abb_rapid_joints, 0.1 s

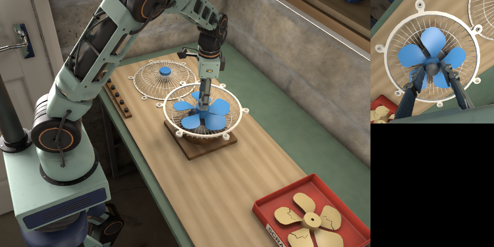R joints 16 30 36 105 -22 52 -125, 497 100 176, 0 0 -100, 43 90 0, 46. Torso joints 393. Base. Camera 7 -619 913, 36 61 -70, 88 -47 5
MoveAbsJ [16.3,30.4,36.2,104.5,-22.2,52.1,-124.7], vmax, fine, tool0;
g_MoveTo 45.8;
Set_torso [393.3];
Set_base [0.0,0.0,0.0];

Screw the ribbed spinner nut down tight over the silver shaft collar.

MoveAbsJ [20.9,32.4,42.6,104.5,-26.7,53.5,-148.4], vmax, fine, tool0;
Set_base [-0.1,-0.2,0.0];
